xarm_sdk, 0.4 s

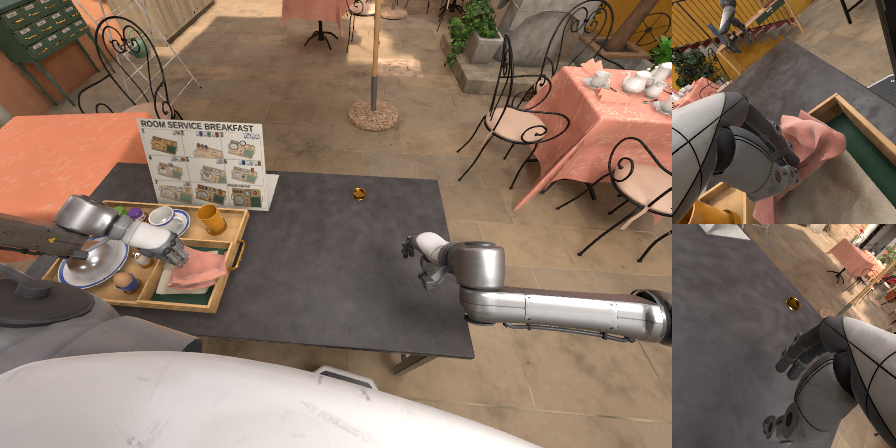R 478 -107 951, 0 0 -100, 85 52 0, 51, tips 13 17 134, 26 84 135, 7 85 135, -11 43 72. L 341 539 914, 2 -13 -99, -17 98 -13, 0, tips 17 -43 133, 25 -57 135, 9 -56 135, -11 -46 61. Base. Head 14 54. Camera 125 20 1574, 56 14 -81, 25 -97 0
right.set_servo_cartesian([478.5, -107.0, 951.2, 179.7, 0.0, 121.4])
right.set_gripper_position(419)
right.move_thumb(13.1, 17.1, 133.7)
right.move_index(25.6, 84.2, 135.1)
right.move_middle(6.8, 84.8, 135.3)
right.move_ring(-10.8, 43.2, 71.6)
left.set_servo_cartesian([341.1, 538.8, 913.8, -172.3, 0.0, -170.3])
left.set_gripper_position(0)
left.move_thumb(17.4, -43.2, 133.4)
left.move_index(25.1, -57.0, 134.9)
left.move_middle(9.3, -56.4, 134.7)
left.move_ring(-10.6, -46.0, 60.6)
base.move(0.0, 0.0, 0.0)
head.move(14.4, 54.4)

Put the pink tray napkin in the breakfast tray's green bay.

right.move_thumb(13.4, 17.0, 133.8)
right.move_middle(6.7, 84.0, 135.2)
right.move_ring(-10.8, 43.6, 71.2)
left.set_servo_cartesian([336.3, 568.7, 894.0, -168.2, 0.2, -170.4])
left.move_thumb(19.4, -66.4, 123.4)
left.move_index(22.7, -45.8, 129.9)
left.move_middle(6.1, -44.8, 128.7)
left.move_ring(-10.6, -45.4, 61.3)
base.move(0.0, -0.2, 0.0)
